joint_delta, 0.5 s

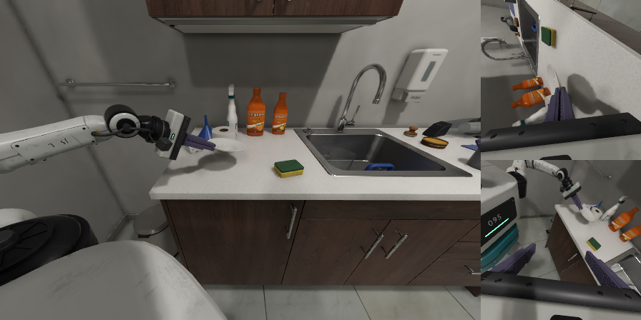R joints 92 37 -42 102 -59 90 -30, 374 -38 268, -5 76 -65, 95 24 21, 128. L joints 84 123 -74 128 -87 38 -83, 415 496 112, 85 -2 -53, -53 2 -85, 2. Torso joints 277. Camera 133 64 359, 60 61 -52, 71 -70 0

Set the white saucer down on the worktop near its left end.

R500500500501499500500500 L611639329451666494175498
